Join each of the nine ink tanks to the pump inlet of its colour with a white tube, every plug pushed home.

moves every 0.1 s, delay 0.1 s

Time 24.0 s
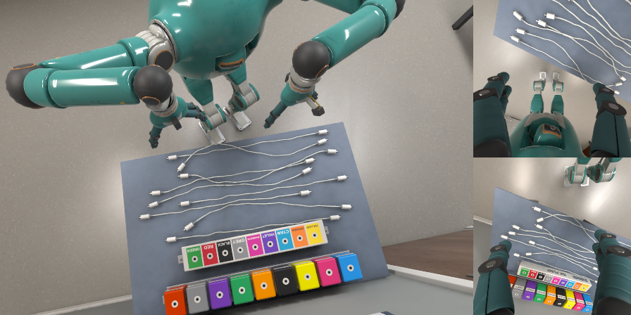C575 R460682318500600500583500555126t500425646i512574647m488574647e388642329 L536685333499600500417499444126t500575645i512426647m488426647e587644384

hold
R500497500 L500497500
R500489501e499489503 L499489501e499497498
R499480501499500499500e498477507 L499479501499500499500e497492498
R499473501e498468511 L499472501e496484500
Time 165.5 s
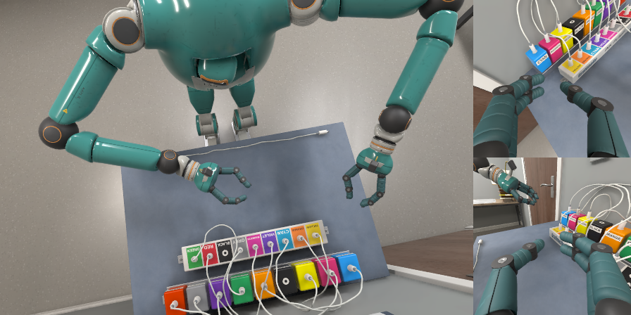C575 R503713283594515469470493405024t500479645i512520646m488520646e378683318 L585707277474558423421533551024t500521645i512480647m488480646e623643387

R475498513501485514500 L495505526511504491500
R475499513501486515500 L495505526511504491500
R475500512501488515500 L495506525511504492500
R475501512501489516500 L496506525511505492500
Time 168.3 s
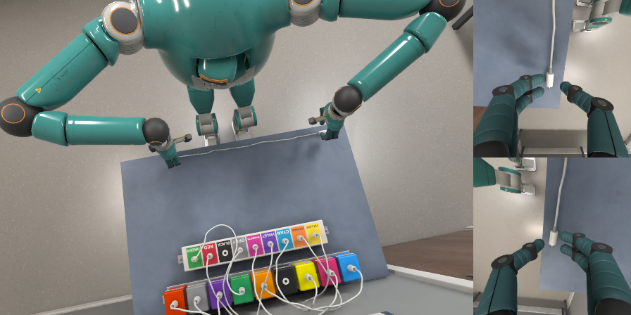C575 R444737317496600502534503406024t500479645i512520646m488520646e375655316 L576737340502600503481497598024t500521645i512480647m488480646e622644384

hold
R500502499500501500500 L499502499501502500500
R501505499500502500500 L499505498501504500500
R501509499500504500500 L499510498500506500500
R501512499500505501500 L500513499500507500500
R501513499500504501500 L500514499500507500500
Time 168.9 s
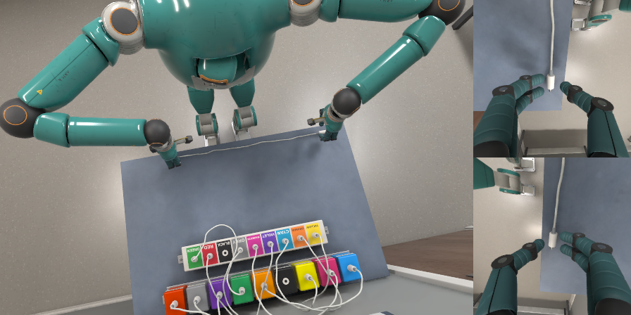C575 R444739316496600502531503405024t500479645i512520646m488520646e375657316 L575739339503600504486497599024t500521645i512480647m488480646e622645382

R501512500500503500500 L499513499500505500500
R500510500 L500510500
R500507500 L500507500
hold
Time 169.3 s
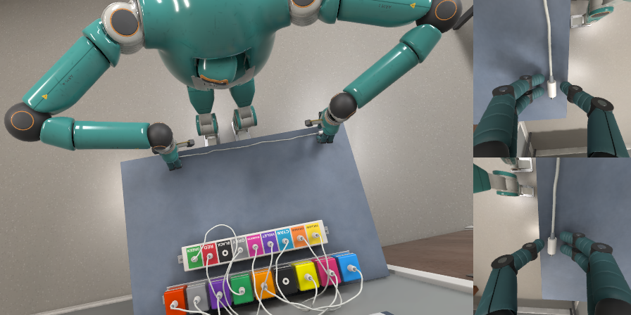C575 R445744316496600502526503404024t500479645i512520646m488520646e376660315 L575744339503600504493496600024t500521645i512480647m488480646e622648379

Li500499500
hold
Ri500501501
Rt500504500i500498501m500496500 Lt500496500i500503501m500504500
Rt500505500i500497501 Lt500495500
R500502501t500505500i500496500m500496500 L500502502i500504500m500504500
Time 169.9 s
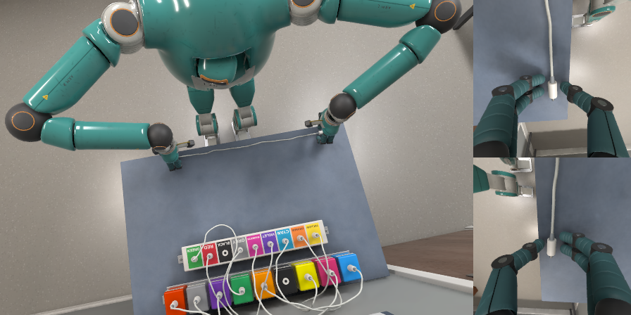C575 R445745316496600502526503404022t500480645i512519646m488520646e376660315 L575745339503600503493497600023t500520645i512481646m488480646e622648379

Rt500505500i500495500m500495500 Lt500495500i500505500m500504500
R499503502t500505500 Lt500495500m500504500
Rt500505500i500496500m500495500 Li500504500m500504500
Rt500499500i500496501m500501500 Li500504500m500505500
